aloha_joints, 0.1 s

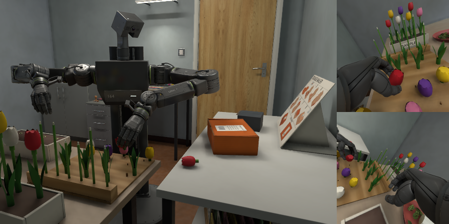R joints 52 91 -46 137 73 -45 40, 440 -248 198, 19 24 -95, 93 27 26, 18, tips 13 24 104, 18 54 105, 3 55 106, -10 55 102, -23 57 92. L joints 89 45 -105 120 33 -45 100, 514 41 89, 9 -44 -89, -98 14 -16, 30, tips 12 -18 104, 18 -61 105, 3 -60 105, -10 -55 102, -23 -57 92. Torso joints 600. Base. Camera 1402 179 413, -97 4 -23, 4 100 0
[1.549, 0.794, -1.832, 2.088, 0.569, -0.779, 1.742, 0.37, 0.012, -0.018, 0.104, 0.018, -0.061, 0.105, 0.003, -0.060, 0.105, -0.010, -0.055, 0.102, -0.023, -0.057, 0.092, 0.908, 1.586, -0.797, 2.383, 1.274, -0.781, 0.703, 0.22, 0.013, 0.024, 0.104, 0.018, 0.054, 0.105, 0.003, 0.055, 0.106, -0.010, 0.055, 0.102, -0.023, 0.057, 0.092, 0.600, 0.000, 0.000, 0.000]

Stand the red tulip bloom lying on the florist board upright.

[1.429, 0.805, -1.758, 2.038, 0.483, -0.680, 1.921, 0.19, 0.013, -0.024, 0.103, 0.017, -0.057, 0.105, 0.004, -0.058, 0.104, -0.010, -0.055, 0.102, -0.023, -0.057, 0.092, 0.915, 1.585, -0.791, 2.382, 1.285, -0.791, 0.699, 0.23, 0.012, 0.024, 0.104, 0.018, 0.054, 0.105, 0.003, 0.055, 0.106, -0.010, 0.055, 0.102, -0.023, 0.056, 0.092, 0.597, 0.000, 0.000, 0.000]
